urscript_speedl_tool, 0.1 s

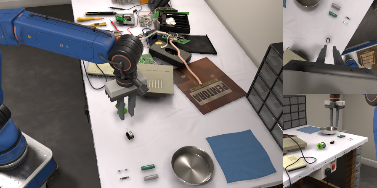R -20 786 641, 1 100 0, -87 1 -49, 26. Camera 928, 3 73 69, 100 -4 0

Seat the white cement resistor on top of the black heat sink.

speedl(in_tool([0.000, 0.000, 0.000, 0.00, 0.00, 0.00]), a=5)
rq_move(203)
